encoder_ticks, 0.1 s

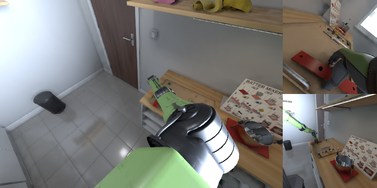R joints 35 31 28 -95 135, 381 -534 21, 0 0 -100, -94 -33 0, 73, tips 15 3 125, 24 91 125, 6 91 125, -10 40 66. Torso joints 819. Base. Head -41 53. Camera 107 -49 767, 46 -40 -80, -65 -76 0
2442,2406,2366,966,3583,73,15,3,125,24,91,125,6,91,125,-10,40,66,819,0,0,2048,1583,2647

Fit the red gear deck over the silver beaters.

2442,2406,2365,966,3582,64,15,6,125,24,86,125,6,86,125,-10,40,66,819,0,0,2048,1584,2647
